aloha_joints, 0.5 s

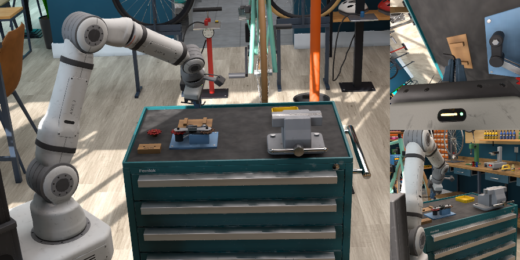R joints 3 17 103 36 42 -150, 638 58 93, 39 38 -84, -72 -45 -53, 3. Torso joints 454. Base. Camera -640 -1465 856, 58 71 -40, 75 -66 -6
[0.052, 0.301, 1.799, 0.631, 0.736, -2.619, 0.03, 0.454, 0.000, 0.000, 0.000]

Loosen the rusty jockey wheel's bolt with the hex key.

[0.140, 0.242, 1.909, 0.890, 0.690, -2.259, 0.00, 0.454, 0.000, 0.000, 0.000]
